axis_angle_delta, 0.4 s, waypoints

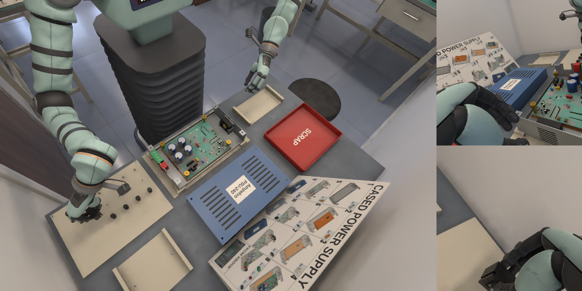R 418 -483 95, 0 0 -100, 12 -99 0, 15, tips 13 24 104, 18 50 106, 3 52 105. L 381 126 152, -13 -49 -86, -83 53 -18, 20, tips 13 -23 104, 18 -56 105, 4 -55 106. Base. Camera 699 -352 731, -31 37 -88, 65 75 8

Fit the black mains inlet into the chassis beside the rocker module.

right position: 0.4 4.4 0.8; rotation: -0.04 0.03 1.00 36.0; gripper: 0.1; thumb: 0.2 1.5 -0.5; index: -0.1 -1.1 -0.4; middle: 0.0 -0.4 -0.2
left position: -0.1 -0.1 0.0; rotation: 0.23 -0.97 0.04 0.1; gripper: 2.0; thumb: 0.0 0.0 0.0; index: 0.0 0.0 0.0; middle: 0.0 0.0 0.0
